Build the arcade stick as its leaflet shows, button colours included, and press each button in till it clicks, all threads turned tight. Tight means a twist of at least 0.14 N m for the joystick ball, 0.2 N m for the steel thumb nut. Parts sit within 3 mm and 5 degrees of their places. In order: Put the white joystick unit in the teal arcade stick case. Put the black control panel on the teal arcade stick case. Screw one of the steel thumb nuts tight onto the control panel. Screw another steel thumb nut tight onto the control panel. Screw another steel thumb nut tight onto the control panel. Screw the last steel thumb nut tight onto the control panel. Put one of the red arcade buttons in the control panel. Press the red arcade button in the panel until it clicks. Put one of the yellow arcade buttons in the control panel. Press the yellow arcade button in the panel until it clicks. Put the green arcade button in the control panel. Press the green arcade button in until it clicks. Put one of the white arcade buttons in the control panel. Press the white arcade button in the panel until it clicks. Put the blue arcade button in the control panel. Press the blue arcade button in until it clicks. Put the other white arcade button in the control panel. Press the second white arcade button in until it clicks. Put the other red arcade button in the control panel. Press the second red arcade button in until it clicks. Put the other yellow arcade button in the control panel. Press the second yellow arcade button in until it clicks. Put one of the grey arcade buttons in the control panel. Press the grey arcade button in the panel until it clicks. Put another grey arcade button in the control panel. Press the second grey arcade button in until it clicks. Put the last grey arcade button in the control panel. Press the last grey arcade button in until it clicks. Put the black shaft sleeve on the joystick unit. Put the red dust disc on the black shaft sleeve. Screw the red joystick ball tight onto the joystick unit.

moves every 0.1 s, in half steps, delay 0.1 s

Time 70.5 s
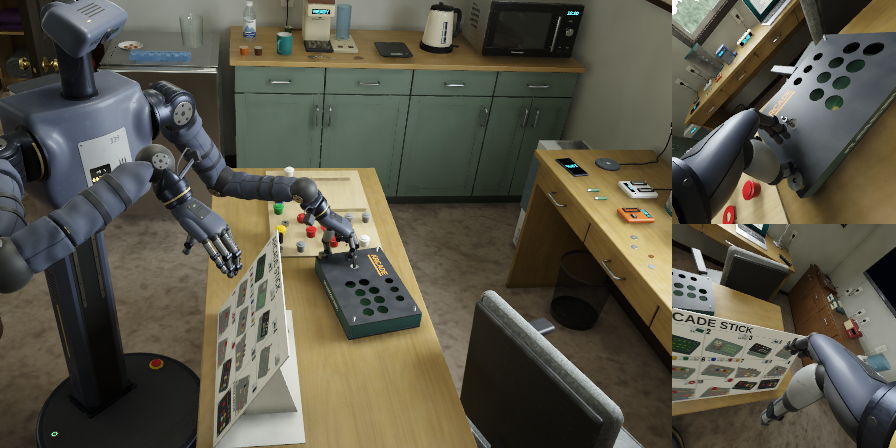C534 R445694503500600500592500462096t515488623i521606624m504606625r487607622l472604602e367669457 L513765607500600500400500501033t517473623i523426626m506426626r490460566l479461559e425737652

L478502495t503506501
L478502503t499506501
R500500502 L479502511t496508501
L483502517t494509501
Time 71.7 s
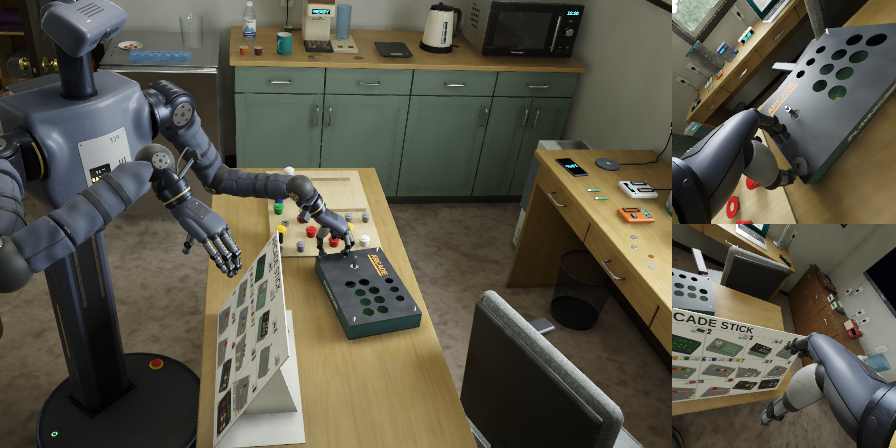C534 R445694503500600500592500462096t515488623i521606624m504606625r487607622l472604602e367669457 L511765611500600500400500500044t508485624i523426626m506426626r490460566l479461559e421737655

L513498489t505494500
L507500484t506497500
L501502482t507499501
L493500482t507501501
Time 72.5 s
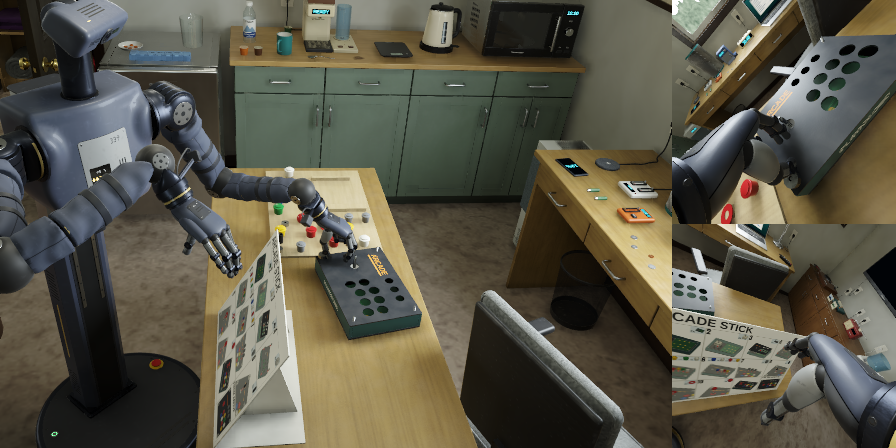C534 R445694503500600500592500462096t515488623i521606624m504606625r487607622l472604602e367669457 L512764606500600500400500501031t517472623i523426626m506426626r490460566l479461559e424737652

L475504509t500513502e483500517
L481504517t496514502
L487504521t493512501
L497502524t491509500
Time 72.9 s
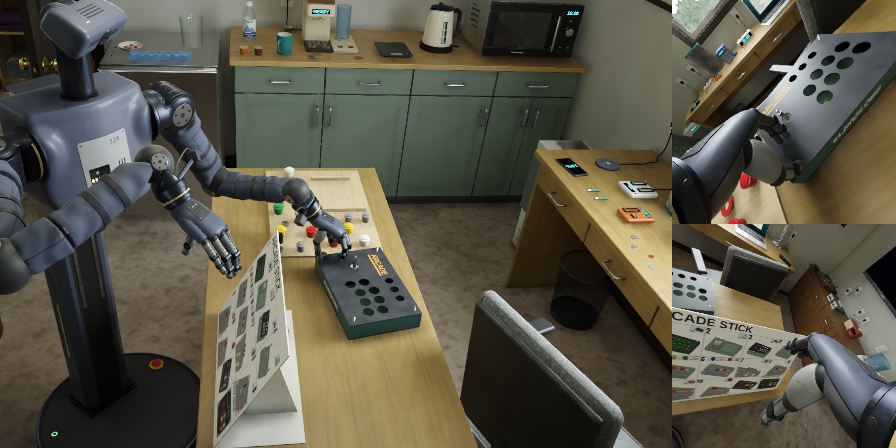C534 R444694503500600500592500461096t515488623i521606624m504606625r487607622l472604602e367669457 L508765606500600500400500501042t523483625i523426626m506426626r490460566l479461559e421738654

L505500524500500500500t490503500
L513500519t492498500
L517500511t495495500
L520500501t498493500
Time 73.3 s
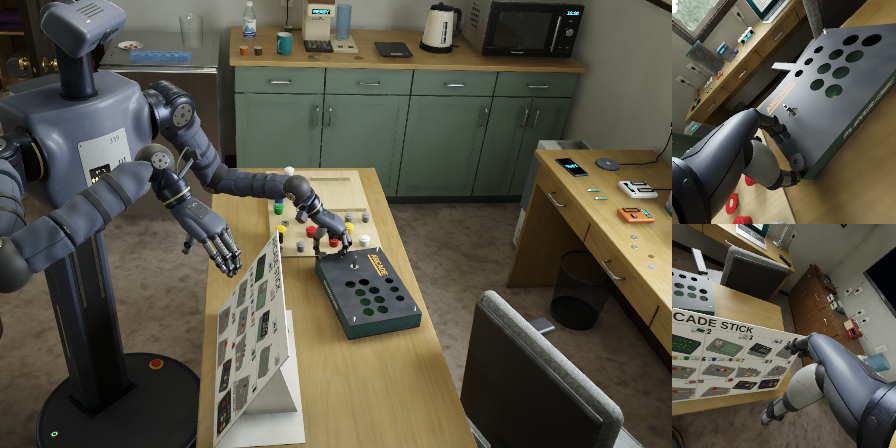C534 R445694503500600500592500462096t515488623i521606624m504606625r487607622l472604602e367669457 L509765611500600500400500500049t512490625i523426626m506426626r490460566l479461559e420737656

L520500495t500492499
L517498491t503491499
L513498487t506491499
L509500483t507493500
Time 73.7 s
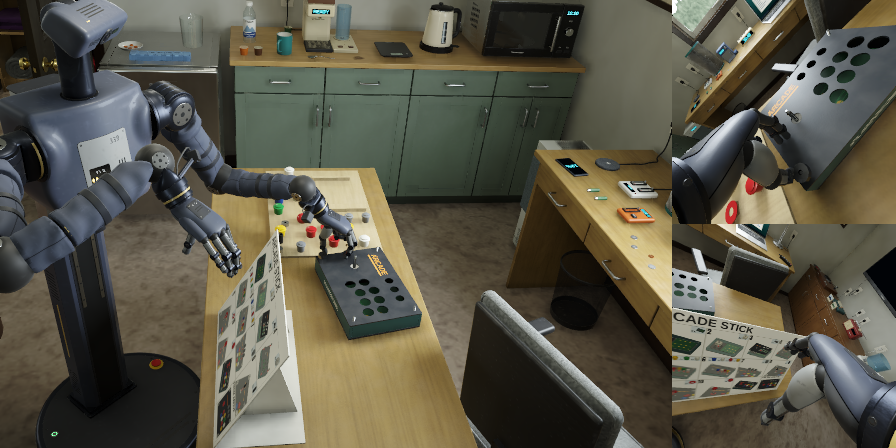C534 R445694503500600500592500462096t515488623i521606624m504606625r487607622l472604602e367669457 L513765610500600500400500501042t508483624i523426626m506426626r490460566l479461559e423736655

L501500480t508495500
L493502480t508498501
L485502481t508501501
L481502487t507504501
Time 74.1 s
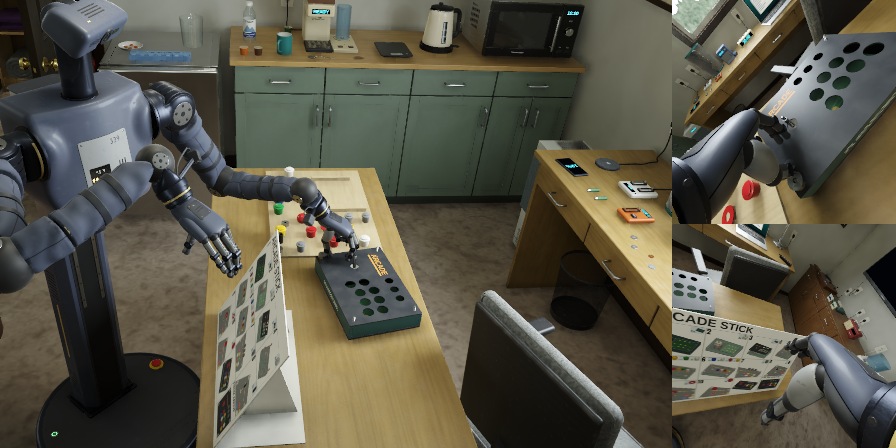C534 R445694503500600500592500462096t515488623i521606624m504606625r487607622l472604602e367669457 L513765607500600500400500501033t514473623i523426626m506426626r490460566l479461559e425737653

L476502493t505507501
L474504500t502510502
L474504506t499512502
L477504515t496513502
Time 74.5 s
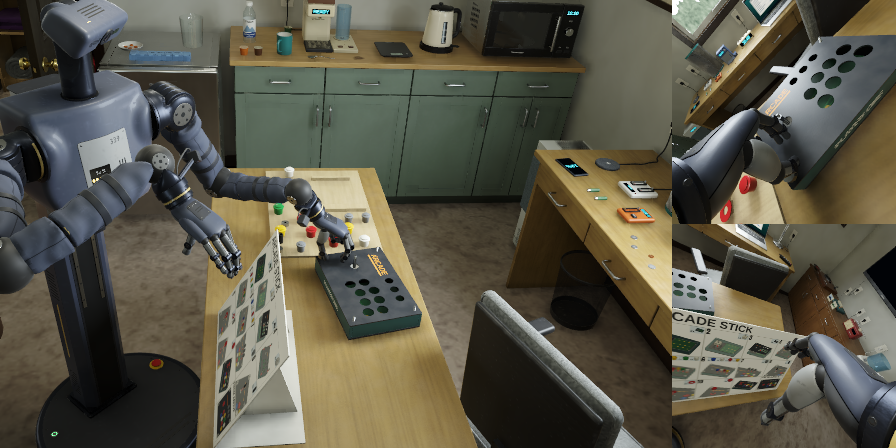C534 R445694503500600500592500461096t515488623i521606624m504606625r487607622l472604602e367669457 L509765605500600499400500501033t523473624i523426626m506426626r490460566l479461559e423738653

L483502521t493512501
L491502517t491508500
Lt490503500
Lt493499499
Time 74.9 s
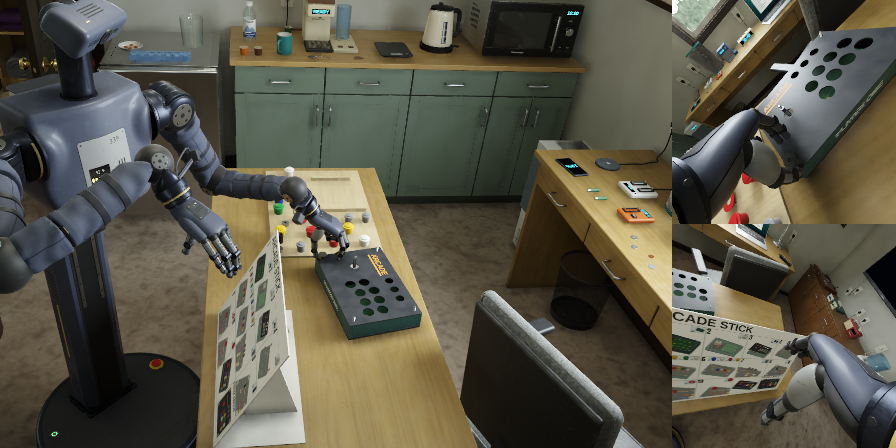C534 R445694503500600500592500462096t515488623i521606624m504606625r487607622l472604602e367669457 L507765608500600499400500500046t517487625i523426626m506426626r490460566l479461559e419737655

Lt498495500
Lt500494500
L502500508t502493500
L507500516t502493499
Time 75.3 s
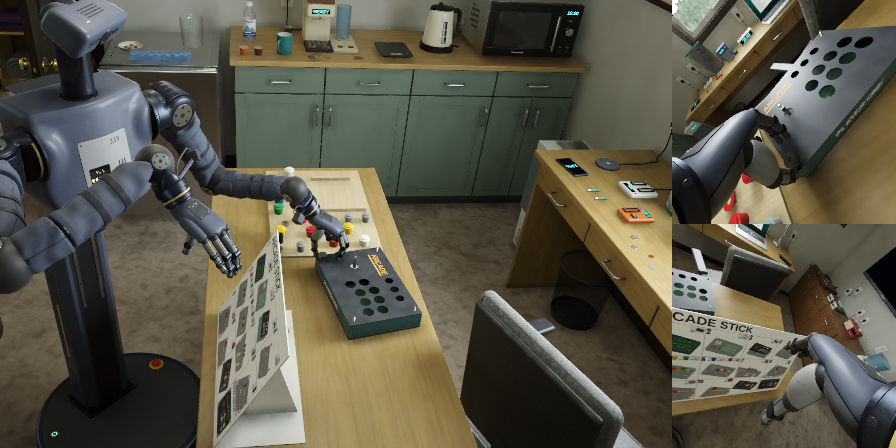C534 R445694503500600500592500462096t515488623i521606624m504606625r487607622l472604602e367669457 L506765608500600500400500500045t513486625i523426626m506426626r490460566l479461559e419737655

L515500519t502492499
L521500515t502492499
L528500506t502492499
L528498498
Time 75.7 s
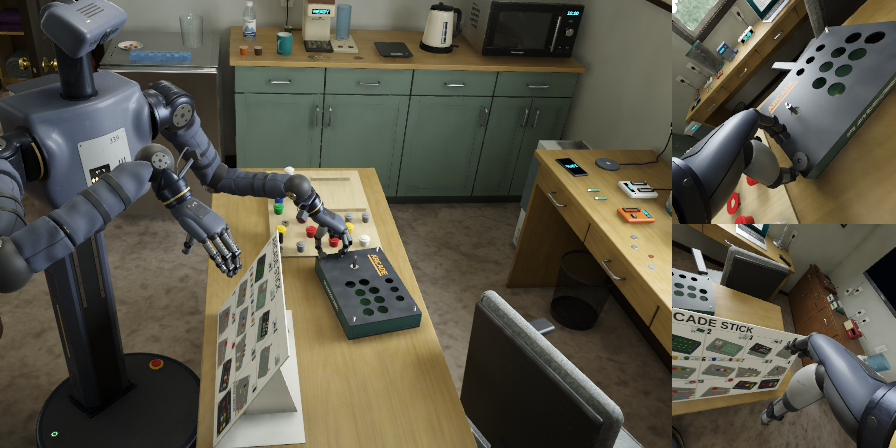C534 R445694503500600500592500462096t515488623i521606624m504606625r487607622l472604602e367669457 L509765612500600500400500500042t514483624i523426626m506426626r490460566l479461559e420736657

L525498487t503494499
L519500481t502498500
L511500477t501501501
L501500476t500504501
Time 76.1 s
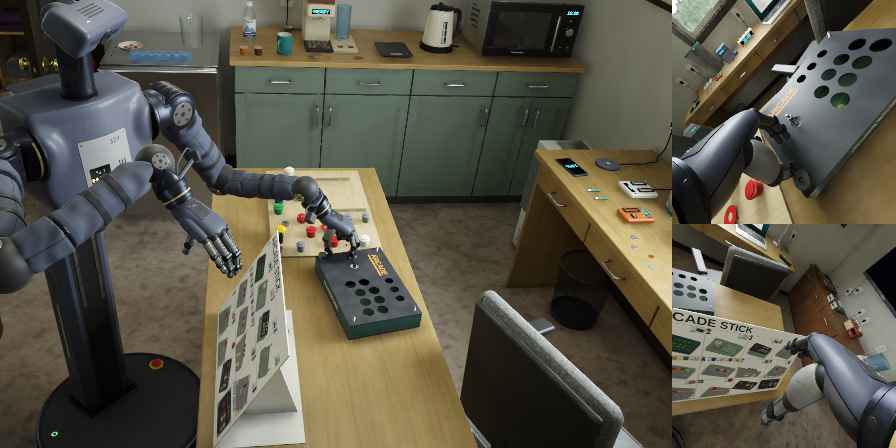C534 R445694503500600500592500462096t515488623i521606624m504606625r487607622l472604602e367669457 L514765609500600500400500501035t516476624i523426626m506426626r490460566l479461559e425736654

L491500479t499504501
L485500481t499503500
L477500487t499503500
L470502492t500505500
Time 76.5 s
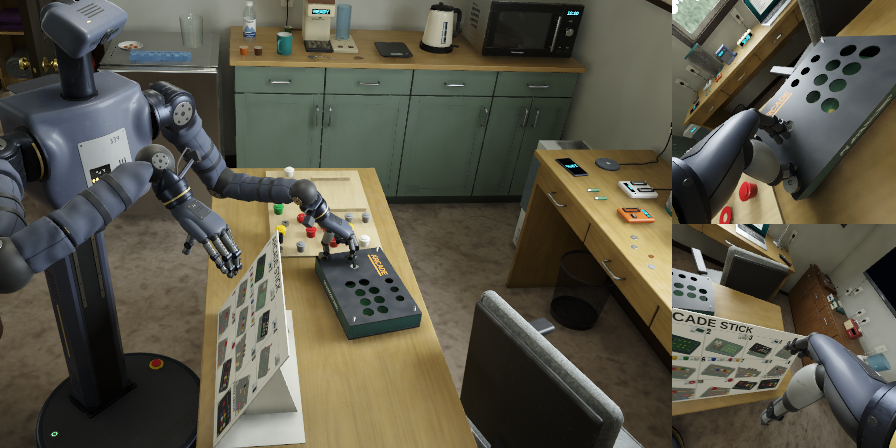C534 R445694503500600500592500462096t515488623i521606624m504606625r487607622l472604602e367669457 L513765605500600500400500500035t515476624i523426626m506426626r490460566l479461559e425737651

L470502502t500507501
L471502512t498509501
L479502523t496510501
L486502527
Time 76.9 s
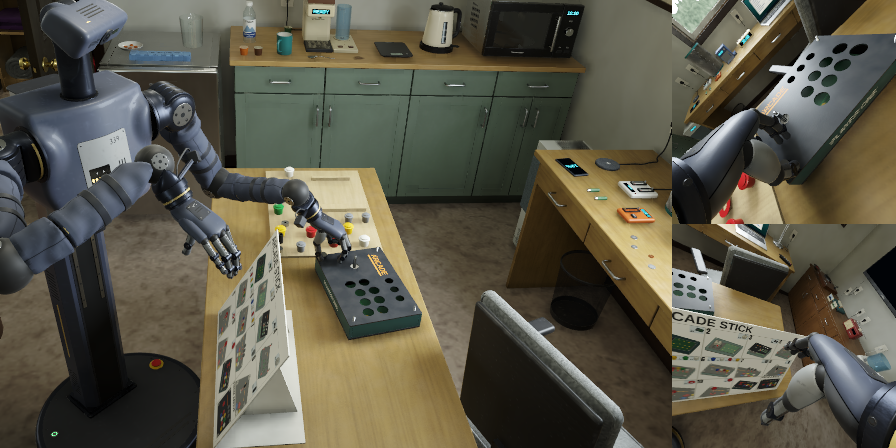C534 R445694503500600500592500461096t515488623i521606624m504606625r487607622l472604602e367669457 L507765605500600500400500500039t519480624i523426626m506426626r490460566l479461559e421738653

L498500530t494505500
L508498527t495500500
L515500519e509490515
L521500513t500496500
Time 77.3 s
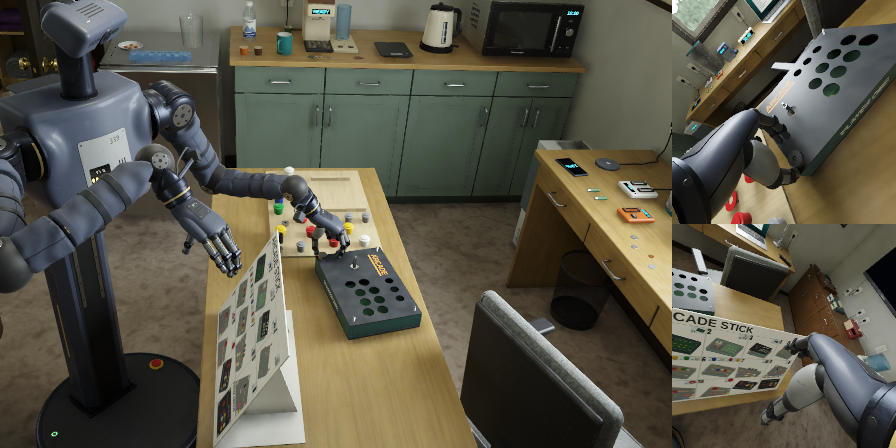C534 R445694503500600500592500462096t515488623i521606624m504606625r487607622l472604602e367669457 L507765611500600500400500500045t513486625i523426626m506426626r490460566l479461559e419737656

L526500506t502496500
L526500498t503495500
L523500489
L519500481t504496500
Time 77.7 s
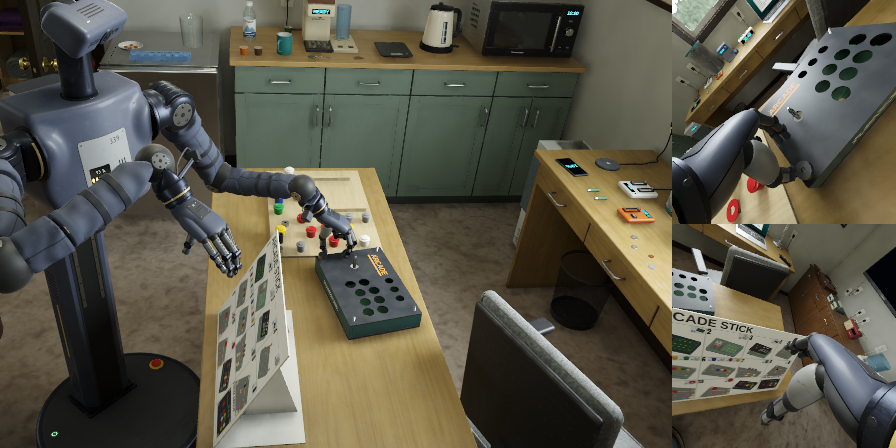C534 R445694503500600500592500462096t515488623i521606624m504606625r487607622l472604602e367669457 L513765612500600500400500501042t512483625i523426626m506426626r490460566l479461559e423736656

L511500477
L502500474t504499500
L491500477t503500500
L483500481t502501499
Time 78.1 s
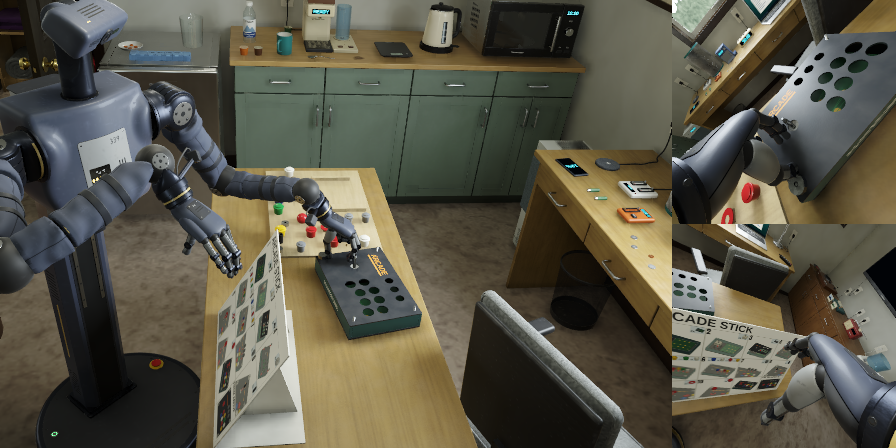C534 R445694503500600500592500462096t515488623i521606624m504606625r487607622l472604602e367669457 L515765607500600500400500500038t516478625i523426626m506426626r490460566l479461559e426736653

L477500487
L472500494t499503500
L472502502
L473500512t497505501
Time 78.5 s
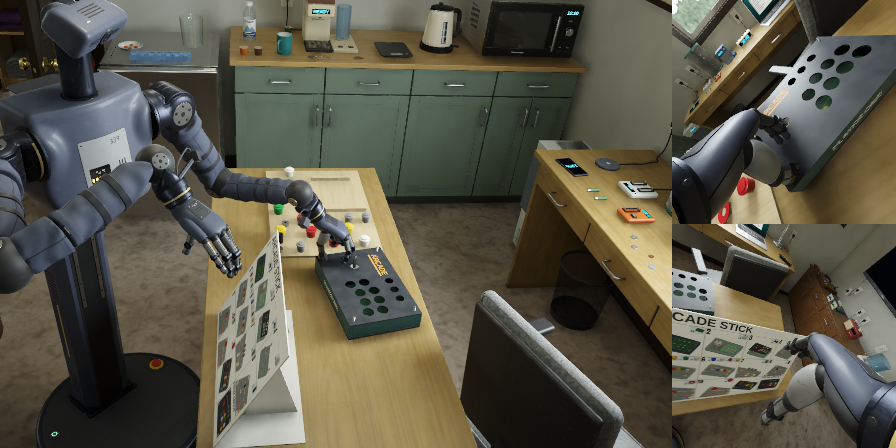C534 R445694503500600500592500462096t515488623i521606624m504606625r487607622l472604602e367669457 L510765604500600500400500500037t519478624i523426626m506426626r490460566l479461559e424738652

L481500519t496505501
L488500525t495505500
L498500530500496500500t494503500
L508500531500490500500t494500499
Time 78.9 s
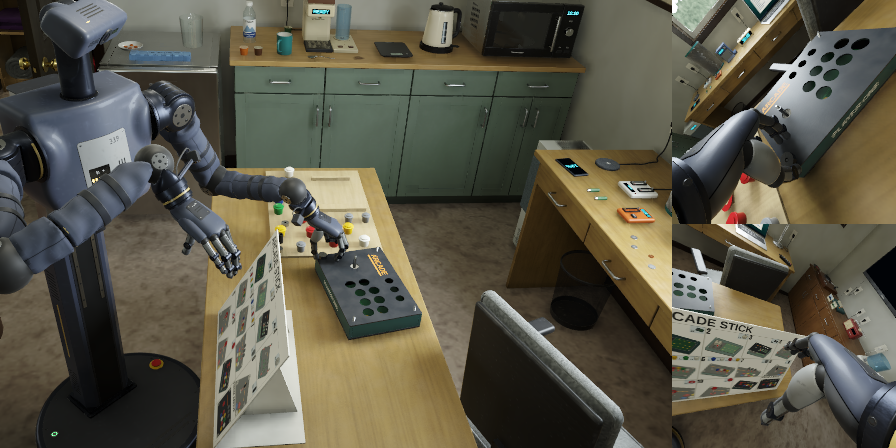C534 R444694503500600500592500462096t515488623i521606624m504606625r487607622l472604602e367669457 L506765608500600500400500500043t517484625i523426626m506426626r490460566l479461559e419738655

L515500523500488500500
L521500515500488500500t498497500
L523500509500488500500t501497500
L526498504500488500500
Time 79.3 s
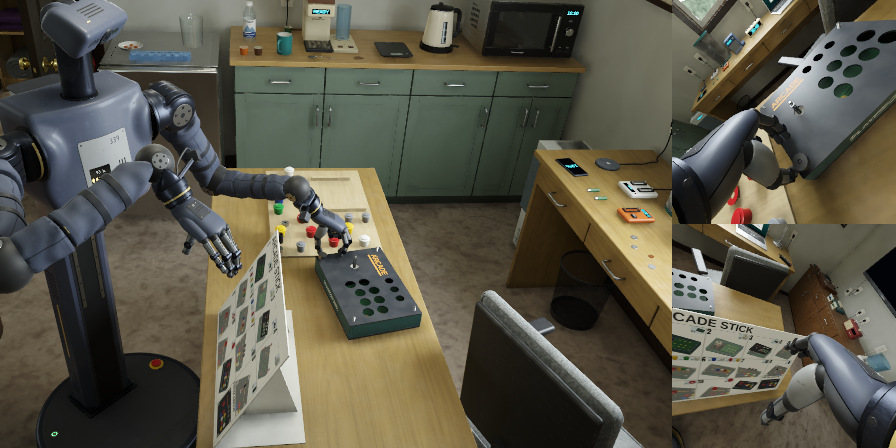C534 R445694503500600500592500462096t515488623i521606624m504606625r487607622l472604602e367669457 L509765613500600499400500491043t512483624i523426626m506426625r490460566l479461559e419737655

L524498495500488500500t503497500
L521500489500486500500t503497500
L513502485502486500500t504498501
L505500480502488500500
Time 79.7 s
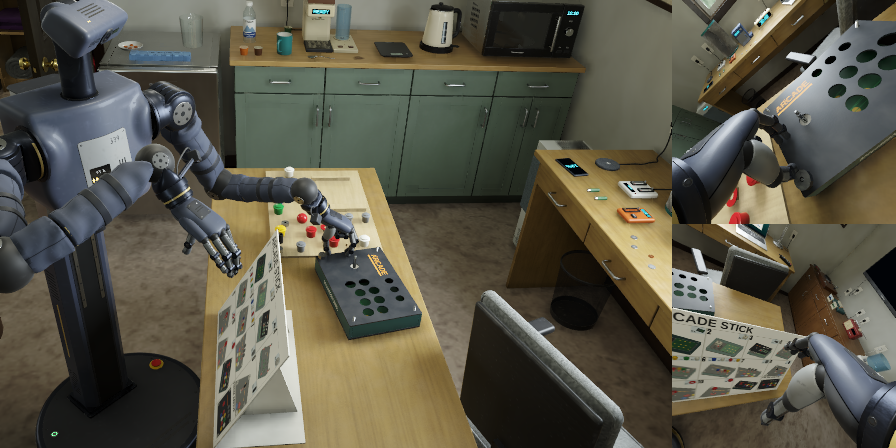C534 R445694503500600500592500462096t515488623i521606624m504606625r487607622l472604602e367669457 L514765612500600499402500482039t514480624i523426626m506426626r490460566l479461559e424738650

L495500480500488500500
L489498481500488498500t501501500
L481498485500488500500t500503500
L475500488500486500500t500505500
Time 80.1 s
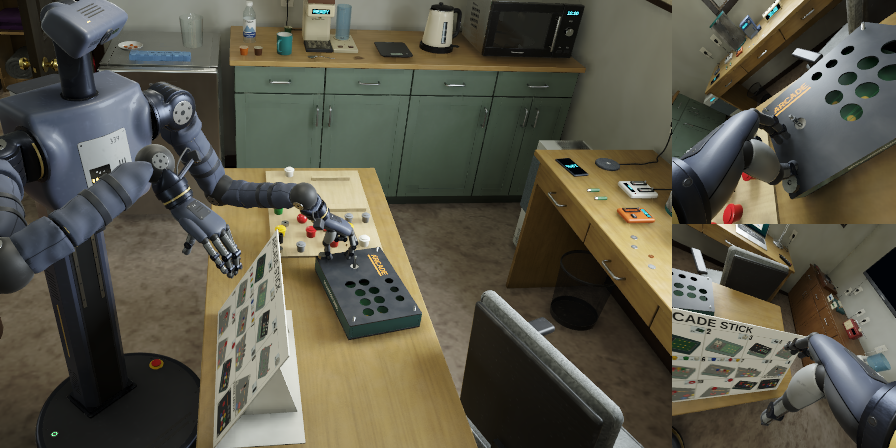C534 R445694503500600500592500462096t515488623i521606624m504606625r487607622l472604602e367669457 L513765607500600500404500473037t517477625i523426626m506426626r490460566l479461559e425740645

L470500494500486500500
L464502496500488500500t497507500
L463500508500488500500
L467498516500490500500t498502500e477502511
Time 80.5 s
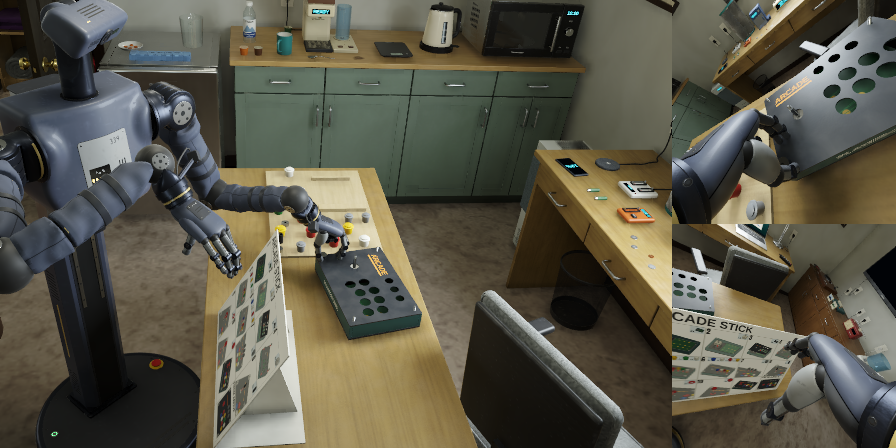C534 R445694503500600500592500462096t515488623i521606624m504606625r487607622l472604602e367669457 L507765606500600499407500464041t516482625i523426626m506426626r490460566l479461559e421742642

L479498515500494500500t499499500
Lt500498500
hold
hold
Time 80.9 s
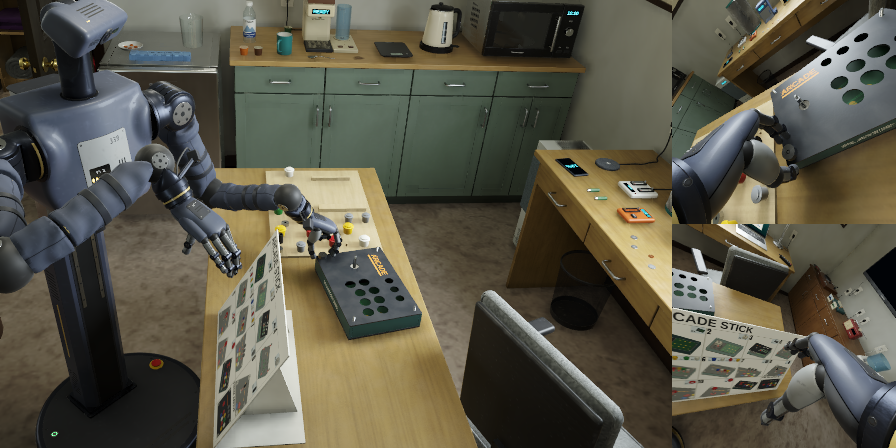C534 R445694503500600500592500462096t515488623i521606624m504606625r487607622l472604602e367669457 L503765609501600499408500460041t515482624i523426626m506426626r490460566l479461559e417742644

hold
L498500500500502500500t500496500i500505500m500505500
L498500500500504500500t500495500i500506500m500506500
L498500500500506500500t500495500i500506500
L500498500500506500500t500495500i500506500m500506500
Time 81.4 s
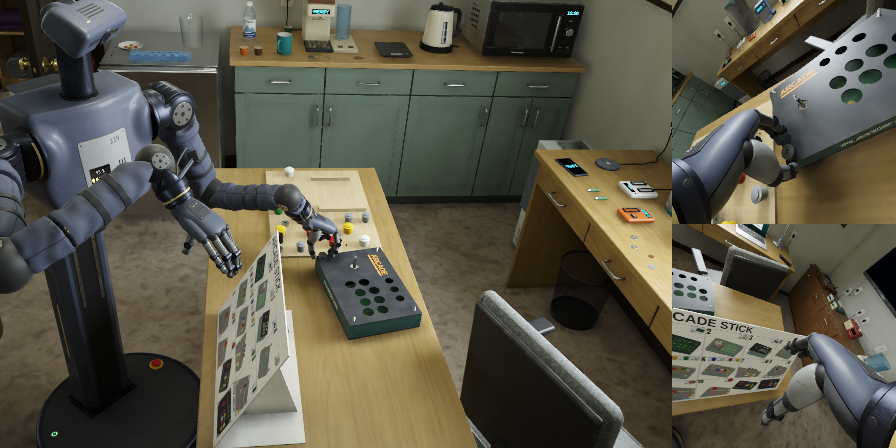C534 R445694503500600500592500462096t515488623i521606624m504606625r487607622l472604602e367669457 L503765608500600499408500461034t515479625i523429626m506430626r490460566l479461559e417742644

L500500500500506500500t500496500i500506500m500506500
L500500500500506500500t500495500i500506500m500506500
Lt500495500i500506500m500506500
L500500500500506500500t500498500i500506500m500506500
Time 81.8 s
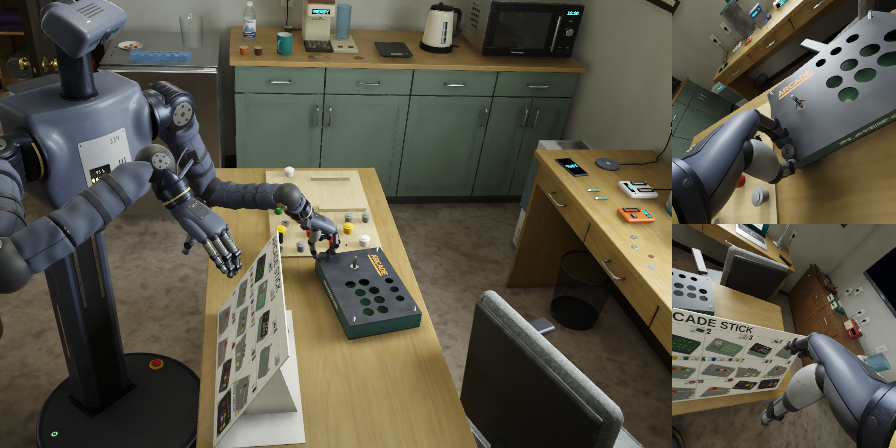C534 R445694503500600500592500462096t515488623i521606624m504606625r487607622l472604602e367669457 L503765608500600499406500466022t515474625i524436626m506437626r490460566l479461559e417742646

L500500500500508500500t500500499i500502500m500506500
L500500500500512500500t500495499i500503499m500502499
L498500500500522500500t501488497i499505498m500503497r500500498l500500499
L498500500500532500500t501482495i499508497m500505496r500500497l501500497
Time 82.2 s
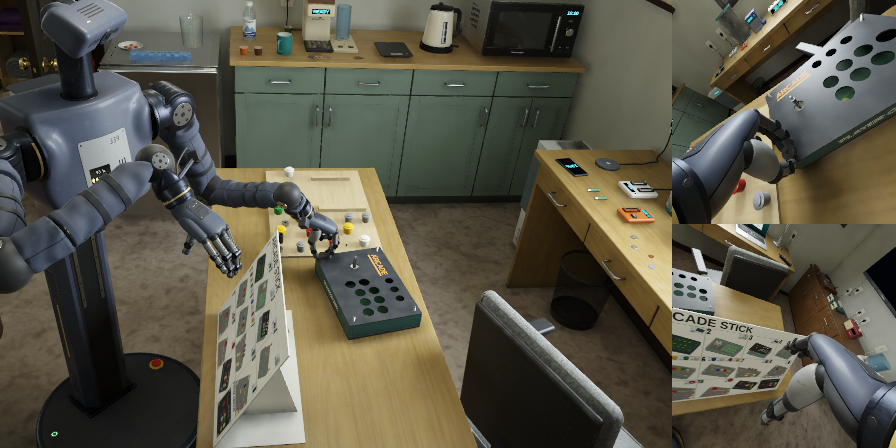C534 R445694503500600500592500462096t515488623i521606624m504606625r487607622l472604602e367669457 L503765609500600500404500471019t515474624i524439626m506441626r490460566l479461559e417741648

L500500500500538500500t500487497i499507498m500504498
L500498500500540500500t500489497r500500497
L500498500500540500500r500500497l501500497
L500500500500538500500i498508497
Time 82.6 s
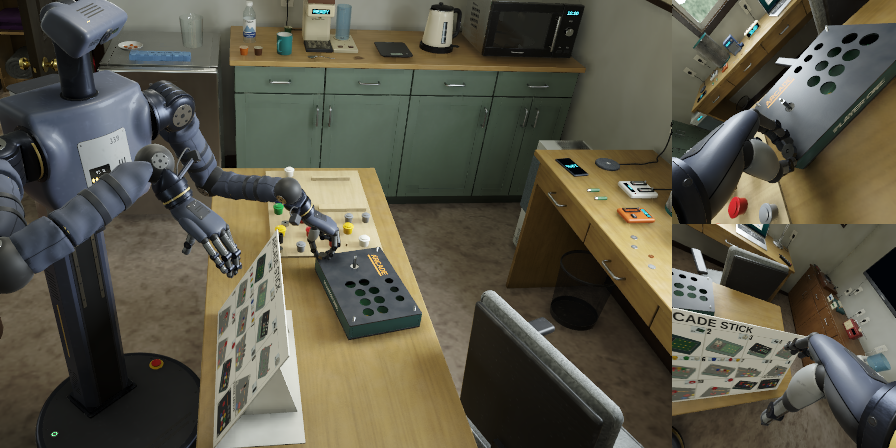C534 R445694503500600500592500462096t515488623i521606624m504606625r487607622l472604602e367669457 L503765609500600500400500497017t516471624i524438626m506440625r490460563l479461557e417738656

L500500500500538500500r500500497
L500498500498536500500r500499497l500500498
L500498500498522500500t500489497i499509497m500505498
L500498500500508500500m500504498r500499498l500499498
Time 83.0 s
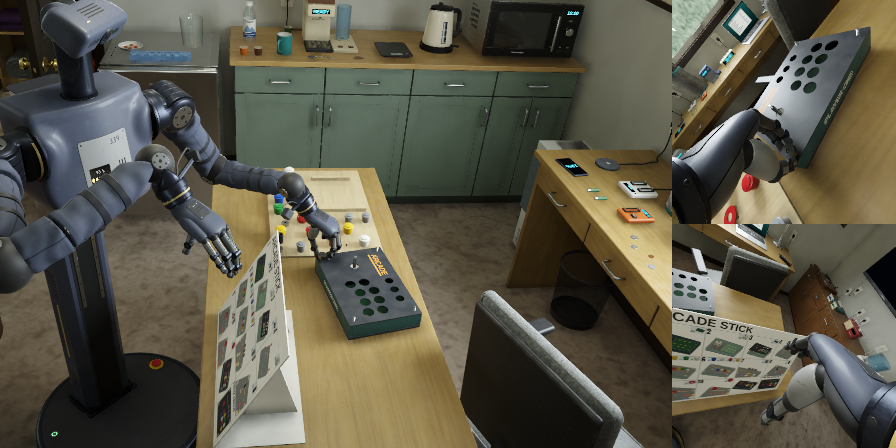C534 R445694503500600500592500462096t515488623i521606624m504606625r487607622l472604602e367669457 L503765608500600500403500525017t516471624i524438626m506441625r490460559l479461554e418732665

Lr500499498
Lt500488497m500504498l500499499
Lt500486496i498510497m500505498r499499499l500499499
Lt500484496m500506498r499499499
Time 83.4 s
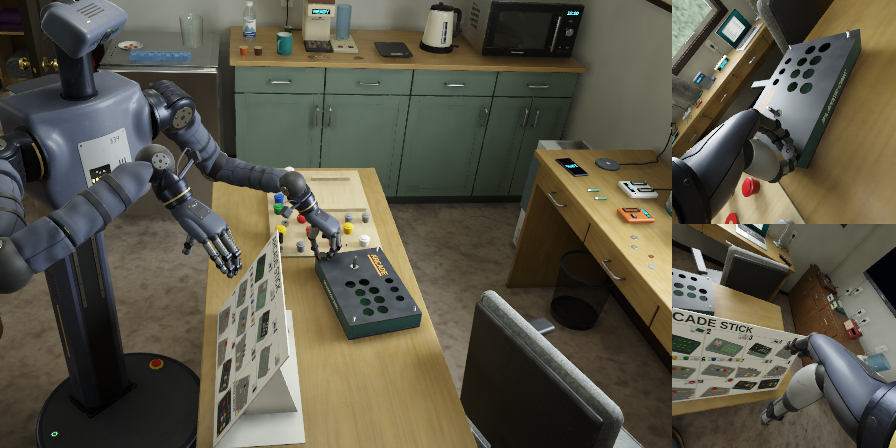C534 R445694503500600500592500462096t515488623i521606624m504606625r487607622l472604602e367669457 L503765609500600500404500528016t516471624i524439626m506441625r490458557l479459551e418732666

Ll500499499
Lt500487497i498509497m500505498r500499499
Lt499489497i499508497m500504498r500499499
Ll500499500
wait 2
L498496498500516500500t501480493i497512496m499508496r500500501l500500501
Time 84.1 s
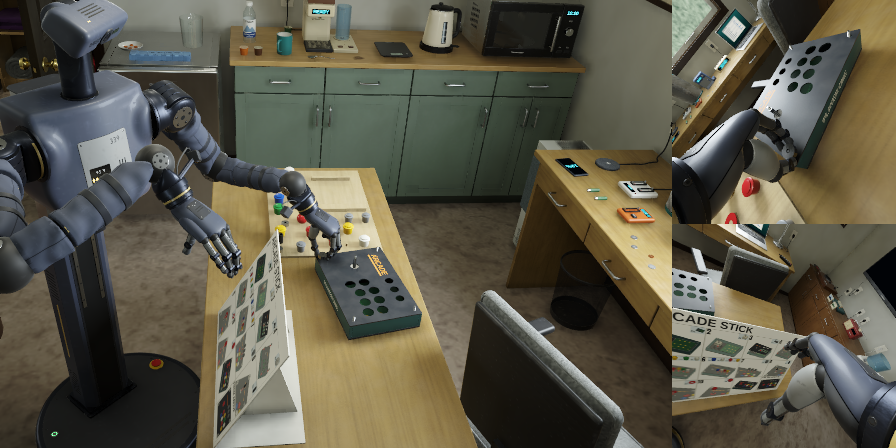C534 R445694503500600500592500462096t515488623i521606624m504606625r487607622l472604602e367669457 L503765609500600500404500528016t516471624i525439625m507441625r490457556l478458551e418732665

L498496498500532500500t502470488i496517494m499513494
L500496500500538500500t503467486i496519493m499514493
L500496500498538500500t502470488r500500499l501500500
L498496500498538500500t501476491i498517494m499510495l501500499
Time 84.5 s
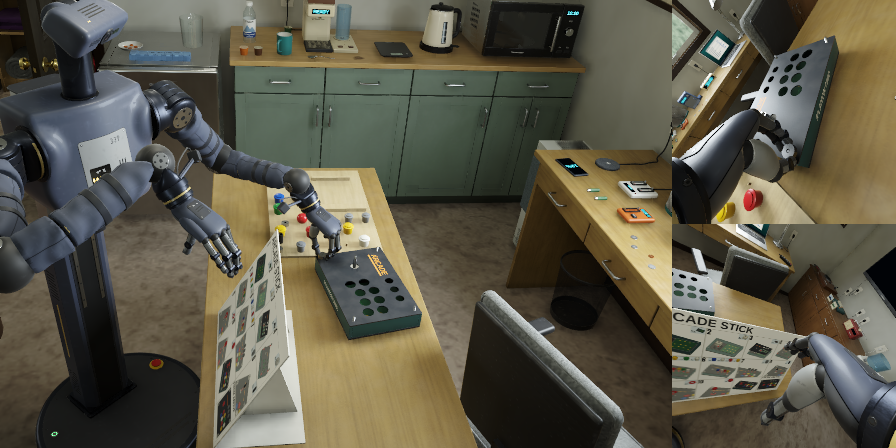C534 R445694503500600500592500462096t515488623i521606624m504606625r487607622l472604602e367669457 L503765608500600500412500548015t516470624i523438626m506442625r490457557l478458552e421727670

L498496498500538500500t501477492i499516495m499509496
L498498498500538500500t501474490i498518493m499511495
L498498500500538500500t501471488i497519492m500512494
L498498500500538500500t502467486i496520491m500514493
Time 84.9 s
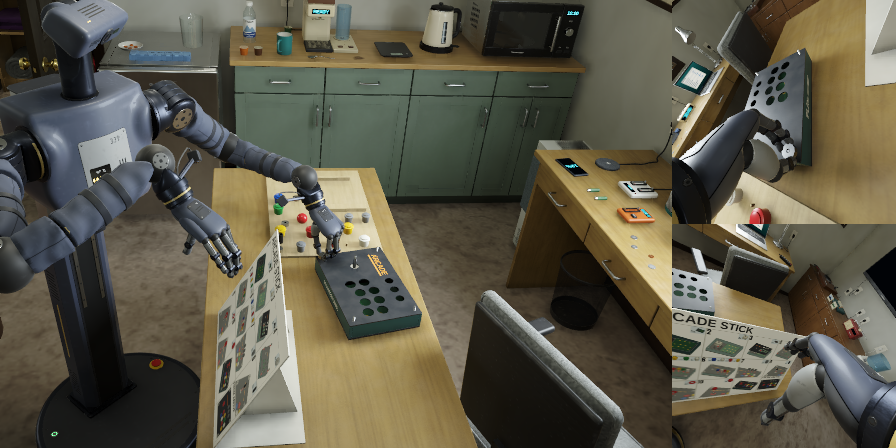C534 R445694503500600500592500462096t515488623i521606624m504606625r487607622l472604602e367669457 L503765608500600500429500570015t516470624i524439626m506442625r490457556l478458551e425720676

L498498498500538500500t502468486
L496496498500538500500m499513493
L496496500500538500500i496520492
L496496500500538500500
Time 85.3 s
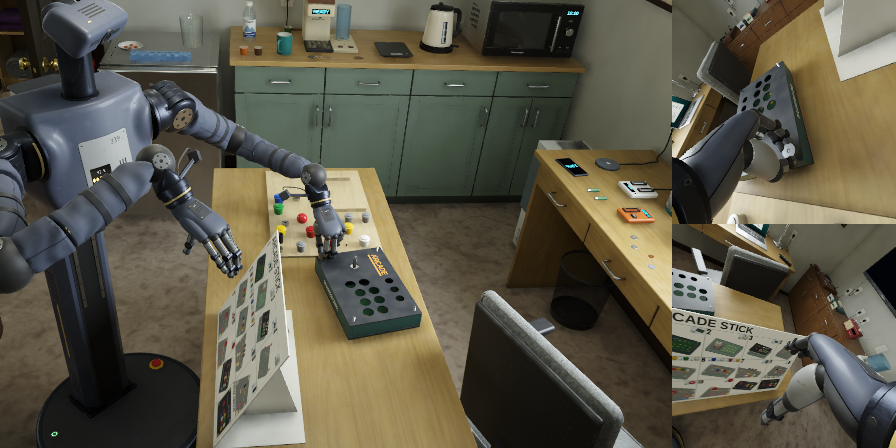C534 R445694503500600500592500462096t515488623i521606624m504606625r487607622l472604602e367669457 L504765608500600500451500587014t517470624i524438626m507442625r490457556l478458551e430714679

L494496498500538502500
L494496498500540502500
L494496498500538500500
L494496498500524500500t498468486i497522491m499512494
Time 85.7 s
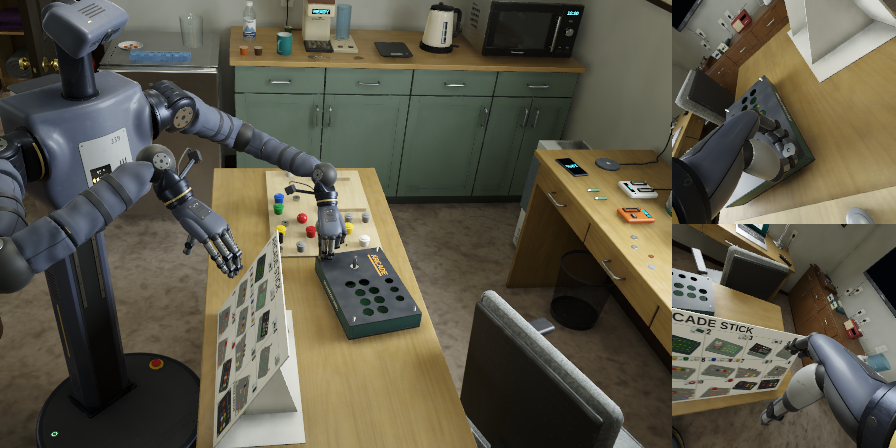C534 R445694503500600500592500462096t515488623i521606624m504606625r487607622l472604602e367669457 L504765608500600500476500597014t519469624i523437626m507443625r490457556l478458551e436711678

hold
L492496500t495468486m499510494
hold
Lt497476491i499517494m499508496
Lt498492498i500506499m500503499
Lt500501500i500499500m500499500
L494494500t500502500i499498500m501498500
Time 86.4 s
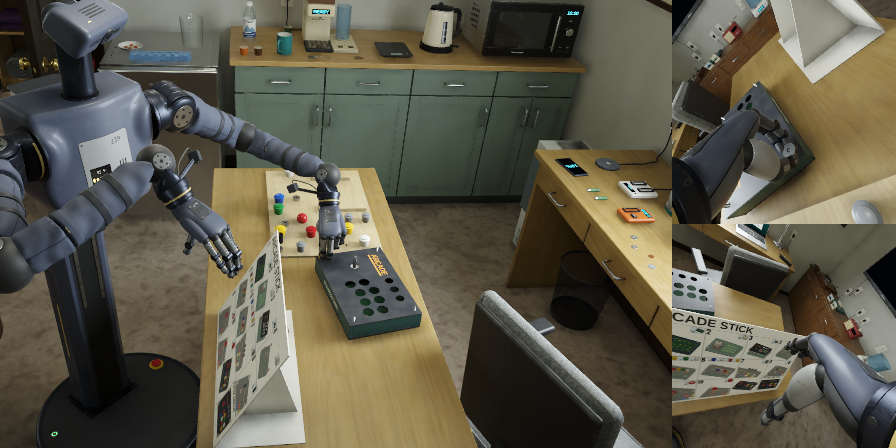C534 R445694503500600500592500462096t515488623i521606624m504606625r487607622l472604602e367669457 L504765608500600500483500598015t520470624i522437626m506443625r490457556l478458551e438711677

Lt500503500i499497500m501497500
L494496500t500504499i499496499m501496499
L496496500t498511500i501490499m500484499r500500503l500502504
Lt497508500i502492499m499482499r500501503l500501503
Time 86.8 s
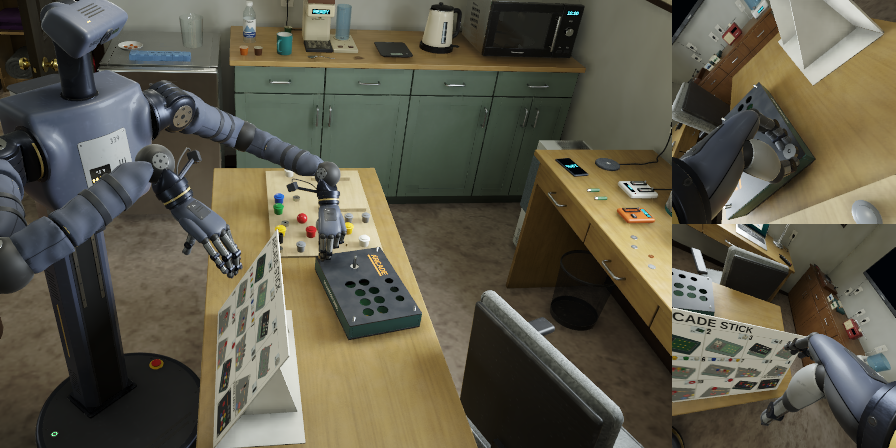C534 R445694503500600500592500462096t515488623i521606624m504606625r487607622l472604602e367669457 L503764608500600500483501599022t520473624i521433626m507439625r490457556l478458551e438711677

L498498500500498500500t496505501r500502507l501502506
L500498500500482500500t497501500m499497500r500501503l500501503
L500500500500464500500m500502501l500500503
L498500502502442500500r500500502l500500502
